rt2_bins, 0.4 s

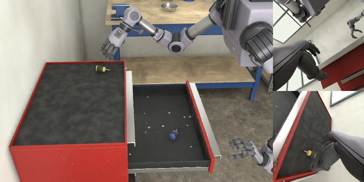R 611 -241 315, 38 -30 -88, 45 88 -11, 70, tips 15 4 124, 24 89 125, 5 90 125, -15 89 122, -37 89 109. L 76 241 57, 99 0 -11, -11 0 -99, 70, tips 15 -4 124, 24 -90 126, 5 -90 125, -15 -89 122, -37 -89 109. Base. Camera 542 1179 1039, -3 -82 -57, -100 4 0

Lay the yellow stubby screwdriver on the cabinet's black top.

1 128 128 128 128 128 128 69 128 128 128 128 128 128 128 128 128 128 128 128 128 128 128 128 128 128 128 128 128 67 128 128 128 128 128 128 128 128 128 128 128 128 128 128 128 128 128 128
